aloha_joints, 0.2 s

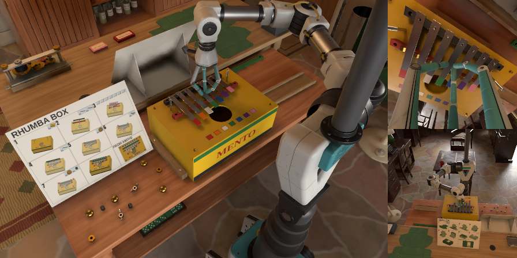R joints 98 36 -87 94 -86 96 -27, 531 -86 942, -2 0 -100, -9 -100 0, 7, tips 0 -17 199, 6 5 199, -1 5 198. Torso joints 292. Base. Camera -116 549 1759, 49 -44 -76, -66 -75 0
[1.714, 0.629, -1.513, 1.643, -1.507, 1.667, -0.466, 0.04, 0.000, -0.017, 0.199, 0.006, 0.005, 0.199, -0.001, 0.005, 0.198, 0.292, 0.000, 0.000, 0.000]

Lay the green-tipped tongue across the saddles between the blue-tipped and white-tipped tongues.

[1.707, 0.628, -1.517, 1.645, -1.513, 1.660, -0.467, 0.08, 0.000, 0.002, 0.192, -0.015, -0.009, 0.187, 0.018, -0.011, 0.187, 0.292, 0.000, 0.000, 0.000]
